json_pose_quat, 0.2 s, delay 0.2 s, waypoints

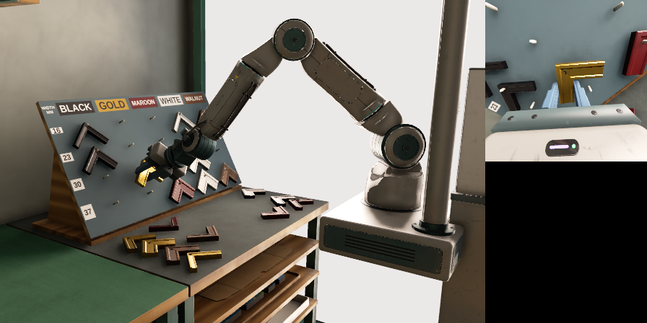R 680 298 146, 88 3 -47, -31 -72 -62, 29. Camera -277 1203 449, 55 -81 -20, -82 -57 1
{"arm": {"position": [0.680, 0.298, 0.146], "rotation": [0.203, -0.799, 0.311, -0.473], "gripper": 0.029}}

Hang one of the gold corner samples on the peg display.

{"arm": {"position": [0.696, 0.298, 0.138], "rotation": [0.206, -0.796, 0.320, -0.471], "gripper": 0.000}}
